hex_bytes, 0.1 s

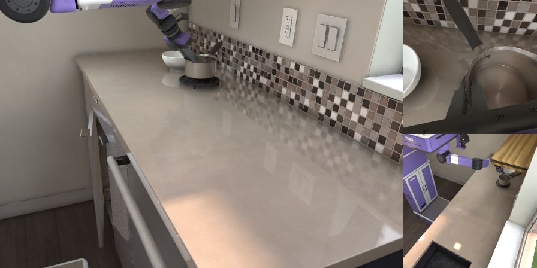R -27 369 1497, 49 79 37, 71 -11 -70, 9. Camera 452, 2 43 90, 100 -4 0

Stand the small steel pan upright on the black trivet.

7E27F9829800800800FFF
